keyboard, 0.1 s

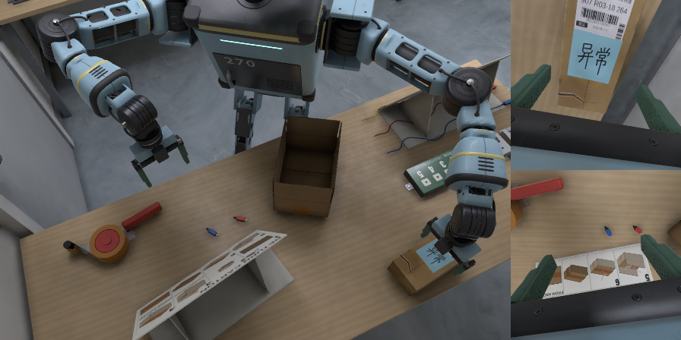R -291 947 581, 12 98 -16, 80 0 60, 110. L 438 1060 374, 0 100 1, 50 1 -87, 110. Base. Camera 1958, -4 85 52, 100 5 0

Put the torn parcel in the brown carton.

L> f9
